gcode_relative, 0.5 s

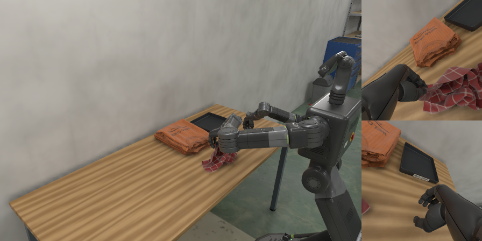R 513 -223 112, 0 0 -100, 91 -40 0, 33, tips 15 23 124, 21 72 126, 4 71 125, -13 72 122, -27 74 109. L 527 126 140, 0 0 -100, -100 -5 0, 0, tips 14 -45 124, 21 -53 126, 2 -48 126, -13 -47 122, -28 -49 110. Base. Camera -275 1353 992, 60 -68 -43, -74 -67 2

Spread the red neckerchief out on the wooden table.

T1 G91 G1 X9.6 Y74.1 Z-19.0 A0.0 B0.2 C-5.8 S33.8
T2 G91 G1 X-3.2 Y20.5 Z5.2 A0.0 B0.1 C-3.8 S0.0
